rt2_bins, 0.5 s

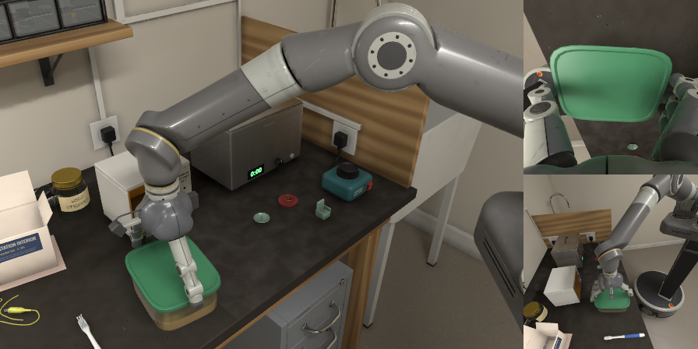R 207 701 77, -1 0 -100, 82 57 -1, 152, tips 0 -105 168, 30 103 170, 0 103 170, -30 103 171. Camera -493 524 753, 84 0 -55, 2 -100 2

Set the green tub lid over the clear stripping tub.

0 128 128 130 127 129 128 0 128 128 128 128 128 128 128 128 128 128 128 128
